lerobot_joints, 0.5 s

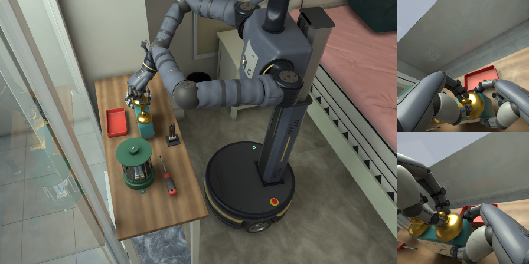R joints 84 47 -118 96 65 10 88, 566 -69 88, -9 88 -46, 99 10 0, 52, tips 16 13 124, 24 80 125, 7 80 125, -10 43 56, -22 42 51. L joints 94 3 -97 85 59 -93 105, 564 -55 154, 0 0 -100, -93 -38 0, 10, tips 17 -33 124, 23 -59 125, 6 -58 125, -10 -40 62, -21 -40 56. Torso joints 665. Base. Camera 517 990 1124, -13 -63 -77, -98 18 1
{"right_j1.pos": 83.9, "right_j2.pos": 46.9, "right_j3.pos": -117.9, "right_j4.pos": 95.9, "right_j5.pos": 64.7, "right_j6.pos": 10.2, "right_j7.pos": 87.8, "right_grip.pos": 54, "right_thumb_x.pos": 15.8, "right_thumb_y.pos": 13.1, "right_thumb_z.pos": 124.3, "right_index_x.pos": 24.3, "right_index_y.pos": 80.3, "right_index_z.pos": 125.4, "right_middle_x.pos": 6.9, "right_middle_y.pos": 80.2, "right_middle_z.pos": 124.6, "right_ring_x.pos": -9.9, "right_ring_y.pos": 42.8, "right_ring_z.pos": 56.2, "right_little_x.pos": -21.9, "right_little_y.pos": 41.8, "right_little_z.pos": 50.8, "left_j1.pos": 93.6, "left_j2.pos": 2.7, "left_j3.pos": -97.0, "left_j4.pos": 85.1, "left_j5.pos": 58.6, "left_j6.pos": -93.3, "left_j7.pos": 105.1, "left_grip.pos": 11, "left_thumb_x.pos": 16.6, "left_thumb_y.pos": -33.2, "left_thumb_z.pos": 123.7, "left_index_x.pos": 23.4, "left_index_y.pos": -58.9, "left_index_z.pos": 125.3, "left_middle_x.pos": 6.4, "left_middle_y.pos": -58.1, "left_middle_z.pos": 125.2, "left_ring_x.pos": -9.8, "left_ring_y.pos": -40.3, "left_ring_z.pos": 61.7, "left_little_x.pos": -20.8, "left_little_y.pos": -39.5, "left_little_z.pos": 55.8, "t1.pos": 665.0, "forward.pos": 0.0, "left.pos": 0.0, "turn_left.pos": 0.0}

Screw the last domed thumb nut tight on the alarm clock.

{"right_j1.pos": 83.3, "right_j2.pos": 46.7, "right_j3.pos": -117.8, "right_j4.pos": 95.5, "right_j5.pos": 64.7, "right_j6.pos": 10.4, "right_j7.pos": 87.5, "right_grip.pos": 39, "right_thumb_x.pos": 15.9, "right_thumb_y.pos": 42.9, "right_thumb_z.pos": 117.2, "right_index_x.pos": 23.1, "right_index_y.pos": 66.2, "right_index_z.pos": 123.7, "right_middle_x.pos": 5.5, "right_middle_y.pos": 64.8, "right_middle_z.pos": 121.3, "right_ring_x.pos": -10.0, "right_ring_y.pos": 43.1, "right_ring_z.pos": 56.1, "right_little_x.pos": -21.5, "right_little_y.pos": 41.8, "right_little_z.pos": 50.7, "left_j1.pos": 92.9, "left_j2.pos": 18.0, "left_j3.pos": -96.8, "left_j4.pos": 93.8, "left_j5.pos": 63.9, "left_j6.pos": -58.6, "left_j7.pos": 52.7, "left_grip.pos": 0, "left_thumb_x.pos": 15.6, "left_thumb_y.pos": -41.9, "left_thumb_z.pos": 121.7, "left_index_x.pos": 22.7, "left_index_y.pos": -55.9, "left_index_z.pos": 124.7, "left_middle_x.pos": 6.4, "left_middle_y.pos": -54.4, "left_middle_z.pos": 123.7, "left_ring_x.pos": -9.7, "left_ring_y.pos": -41.2, "left_ring_z.pos": 56.9, "left_little_x.pos": -21.1, "left_little_y.pos": -40.6, "left_little_z.pos": 52.0, "t1.pos": 667.9, "forward.pos": 0.2, "left.pos": 0.0, "turn_left.pos": 0.0}
